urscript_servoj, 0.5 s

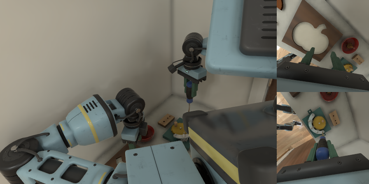R joints 126 5 -92 68 -82 93 -51, 560 10 197, 1 -1 -100, 91 41 1, 29. L joints 105 64 -79 131 -99 92 -49, 403 269 117, 9 0 -100, 90 -42 9, 54. Torso joints 405. Base. Camera -118 282 695, 83 -7 -56, -15 -98 -9
servoj([2.1909, 0.0840, -1.5981, 1.1880, -1.4346, 1.6149, -0.8871]) # right
rq_move(188) # right
servoj([1.8281, 1.1157, -1.3753, 2.2877, -1.7214, 1.5975, -0.8478]) # left
rq_move(129) # left
set_torso([0.405])
set_base([0.000, 0.000, 0.0000])

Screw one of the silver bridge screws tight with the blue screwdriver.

servoj([2.1672, 0.0766, -1.5708, 1.1699, -1.4614, 1.6273, -1.9439]) # right
rq_move(254) # right
servoj([1.8256, 1.1152, -1.3772, 2.2870, -1.7238, 1.5957, -0.8479]) # left
set_torso([0.406])
set_base([0.000, 0.000, 0.0001])
